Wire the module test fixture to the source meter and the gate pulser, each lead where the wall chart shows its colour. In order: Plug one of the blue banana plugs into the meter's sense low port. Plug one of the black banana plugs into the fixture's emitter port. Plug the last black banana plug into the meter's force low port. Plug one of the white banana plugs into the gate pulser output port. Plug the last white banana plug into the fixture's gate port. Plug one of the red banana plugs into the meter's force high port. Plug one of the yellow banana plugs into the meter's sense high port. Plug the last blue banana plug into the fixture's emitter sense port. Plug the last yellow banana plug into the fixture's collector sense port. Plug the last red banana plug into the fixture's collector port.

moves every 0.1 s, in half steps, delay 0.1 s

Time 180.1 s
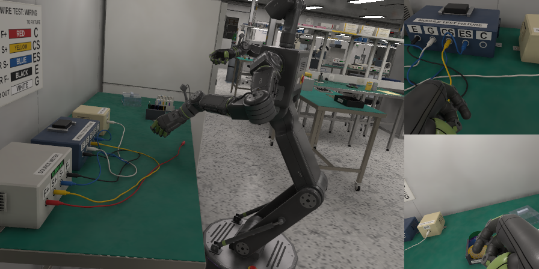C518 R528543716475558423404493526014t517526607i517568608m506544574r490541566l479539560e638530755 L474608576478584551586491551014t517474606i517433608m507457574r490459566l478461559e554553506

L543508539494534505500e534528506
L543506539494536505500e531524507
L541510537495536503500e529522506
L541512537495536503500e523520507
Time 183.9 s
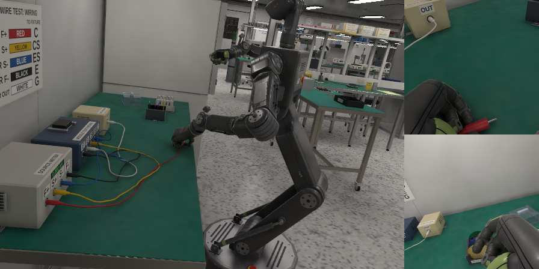C518 R529543716475558423404493526014t517526607i517568608m506544574r490541566l479539560e638530755 L496628599509588546598500480002t519466606i519443607m507457574r490459565l478461559e560568513

Lt500492497i501508497m500500497r500500497l501499498
L501496498501496498500m500500497r500500497l501499498
L501476498501484496500m500500497l500500498
L493458494503472497500i501507497m500500497r500500497l500500498
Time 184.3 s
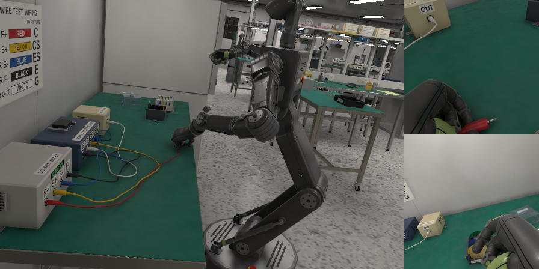C518 R529543716475558423404493526014t517526607i517568608m506544574r490541566l479539560e638530755 L496628599509588546598500481000t518465605i519443607m507457569r490459561l479460555e561569513

L479456486503466497500t500496498i501504498m500500497l500500498
L463464477503466497500t500497499i500503499m500500497r500499497l500499498
L446472470503466497500m500500497l500499498
L437480465503464497500m500499498
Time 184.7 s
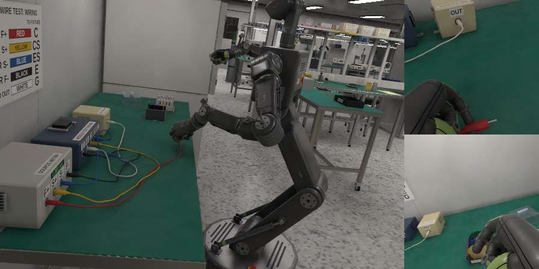C518 R529543716475558423404493526014t517526607i517568608m506544574r490541566l479539560e638530755 L491620596500587549600498504001t518466606i518443608m507457566r490459558l479460553e567574516

L433482464503464497500i501504498r499499499l500499499
L433482464503464497500
L433482464503464497500
L433484464503464497500
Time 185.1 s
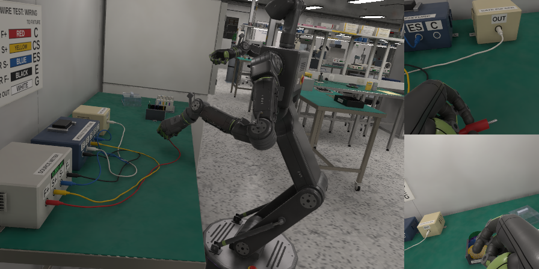C518 R529543716475558423404493526014t517526607i517568608m506544574r490541566l479539560e638530755 L477616589489586550595494530002t518466606i519443608m507456564r490458557l478458551e563580521

L433484464503464497500e461524533
L433484464501464496500e457522533
L433482464501464496500e453516532
L435482465503464497500e449514533
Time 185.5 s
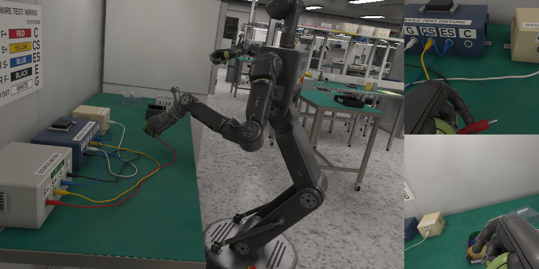C518 R529543716475558423404493526014t517526607i517568608m506544574r490541566l479539560e638530755 L462612581478585547583491555002t518466606i519443608m507456564r490458557l478458551e554585527

L435482465503466497500e447510532
L435484466503466497500e441498524
L436484469503464497500e435478510
L440490470503464497500e435466502
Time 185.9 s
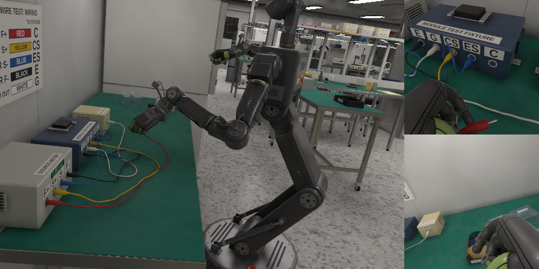C518 R528543716475558423404493526014t517526607i517568608m506544574r490541566l479539560e638530755 L447609573469585542565487574002t518466606i519443608m507456564r490458557l478458551e542586533

L448496477503464497500e437462501
L455504483503464497500e442464506
L464512487501464496500r500499500e449470512
L469518493501464496500e451474519
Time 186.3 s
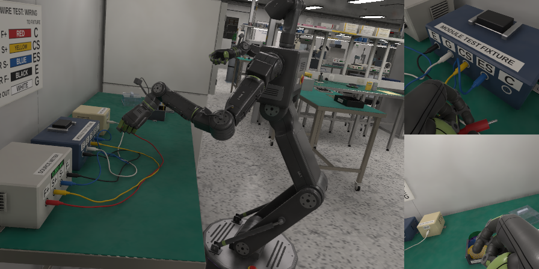C518 R528543716475558423404493526014t517526607i517568608m506544574r490541566l479539560e638530755 L434609568460585534542483589002t518466606i519443608m507456564r490458557l478458551e528579534

L471522498503466497500e453480526
L473522499503466497500e458486531
L475524499503466497500e460490538
L477522502503468497500e463492541
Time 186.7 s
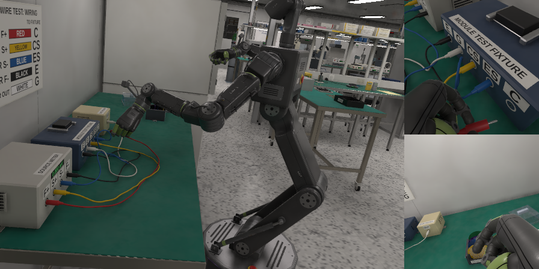C518 R528544716475558423404493526014t517526607i517568608m506544574r490541566l479539560e638530755 L427614566455586524516481597002t518466606i519443608m507456564r490457557l478458551e518574539

L481518501503472497500e468492539
L487514500502480499500e477494531
L494506500500490500500e487496515
Le496500505
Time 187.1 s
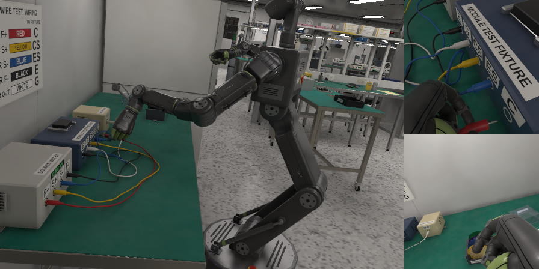C518 R528543716475558423404493526014t517526607i517568608m506544574r490541566l479539560e639530755 L422618566452586516495479598002t518466606i519443608m507456564r490457557l478458551e512572547

hold
hold
hold
L498496499500496500500
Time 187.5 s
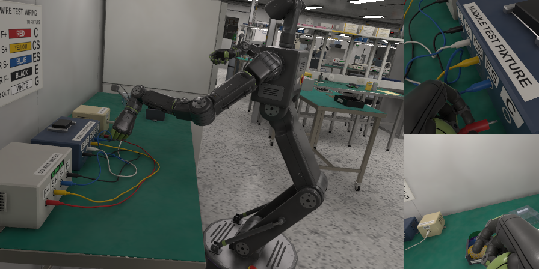C518 R528543716475558423404493526014t517526607i517568608m506544574r490541566l479539560e639530755 L422619566452586515494480598002t518466606i519443608m507456564r490457557l478458551e511572548

L496492499501492498500e487488509
L496490501501492498500e488486507
L494492498500492500500e488488507
L492494500e488488507
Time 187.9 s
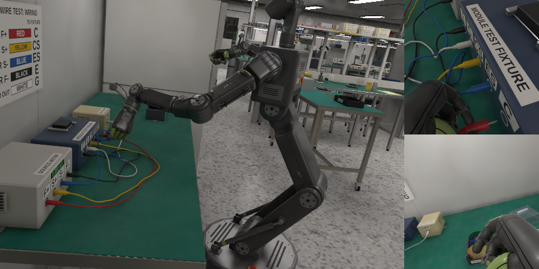C518 R528543716475558423404493526014t517526607i517568608m506544574r490541566l479539560e639530755 L421618566452587513489480597002t518466606i519443608m507456564r490457557l478458551e509570549

L488496497e488488507
L486498498e490488507
L488498499e490490507
Le493492504
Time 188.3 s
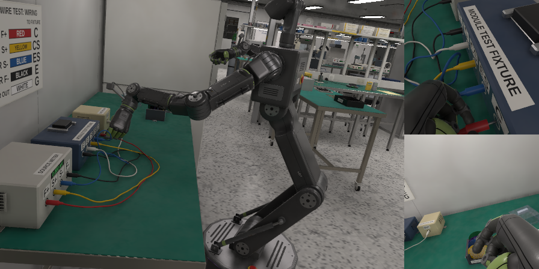C518 R528543716475558423404493526014t517526607i517568608m506544574r490541566l479539560e639530755 L418617566452587512488480597002t517466606i519443608m507456564r490457557l478458551e507568550

hold
Lt501495498i501505497
Li501505498
L500498500i501506497
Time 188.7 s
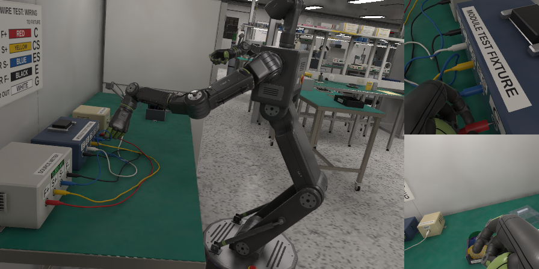C518 R528543716475558423404493526014t517526607i517568608m506544574r490541566l479539560e639530755 L418617566452587512488480597001t517466606i519443608m507456564r490457557l478458551e506567551

L498498499t501492496i501508496
L496498501t502488495i502511494
L494498500t502487493i502513493m500499499r500500499e491490504
L492498500t502485492i502514491e489484503
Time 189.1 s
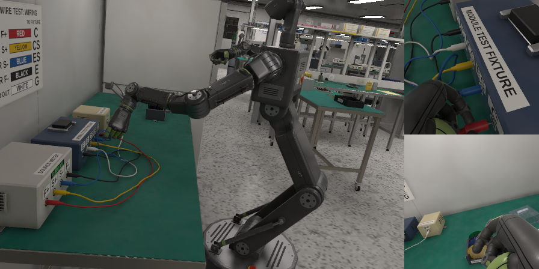C518 R528543716475558423404493526014t517526607i517568608m506544574r490541566l479539560e639530755 L417617566452587512488480597001t517465606i520443608m507456564r490457557l478458551e506567551

L489496501t502484491i501516489e490486507
L486494504t503482490i501518488e488488511
L484494504e486488513
L482494503e488488511
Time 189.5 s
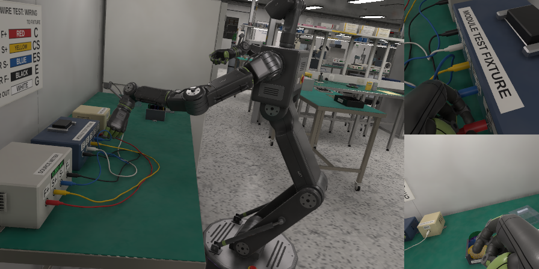C518 R529543716475558422404493526014t517526607i517568608m506544574r490541566l479539560e638530755 L415617566452587512488480597000t516464606i519443608m507455563r490457556l478458551e504564552

Lt505483490
hold
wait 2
L494496500
L498498499
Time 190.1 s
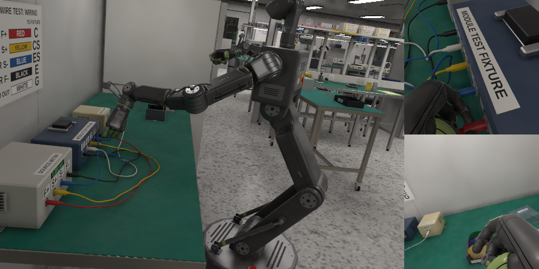C518 R529543716475558423404493526014t517526607i517568608m506544574r490541566l479539560e638530755 L415617566452587512487480597000t516464606i519443608m507455563r490457556l478458551e503563553

L502498499e499490489
L506500500e500488487
hold
L504498499
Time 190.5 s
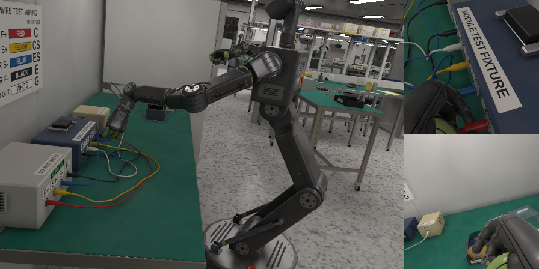C518 R528543716475558423404493526014t517526607i517568608m506544574r490541566l479539560e638530755 L415617566452587512488480597000t517465606i519443608m507455563r490457556l478458551e503562551

Lt503484491i503516490
Lt502488494i502512493m500500499r500499499l500500499
L502498499t502493496i501508496
L500498500t500497499i500503499r500500499l500499500
L498498499t500501500i500499500m500500501r500501501l500500501e495492503
L500496500t500503500i500497500m500500501e494488498
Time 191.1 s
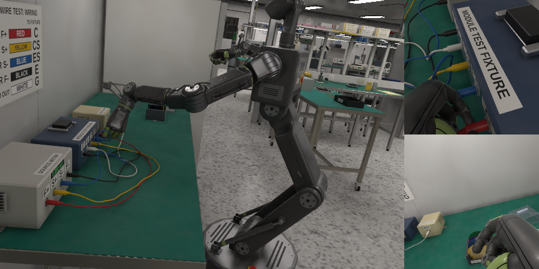C518 R528543716475558423404493526014t517526607i517568608m506544574r490541566l479539560e639530755 L415617566452587512488480597002t517466606i518443608m507455562r490457555l478458550e503561550

L502494499t500505500i500495500e497490495
L507490498t500507499i499491499m500501505r500500503l501502503
L511486497t500504500i499493499m500501506r500501504l501503504
L512484495m500500506r500503505l500501504
